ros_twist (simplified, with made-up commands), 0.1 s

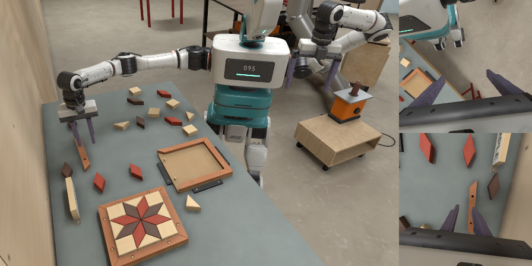R 462 -618 933, 0 1 -100, 48 -88 -1, 40. L 316 198 1172, 0 0 -100, 0 100 0, 128. Base. Camera 1266 -131 1657, -79 -5 -62, -9 99 4

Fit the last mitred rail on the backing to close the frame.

right_twist: {linear: {x: -0.016, y: -0.101, z: -0.046}, angular: {x: -0.03, y: 0.04, z: 0.32}}
right_gripper: {position: 0.040}
left_twist: {linear: {x: 0.000, y: 0.000, z: 0.000}, angular: {x: 0.00, y: 0.00, z: 0.00}}
left_gripper: {position: 0.128}
cmd_vel: {linear: {x: 0.000, y: 0.000}, angular: {z: 0.00}}
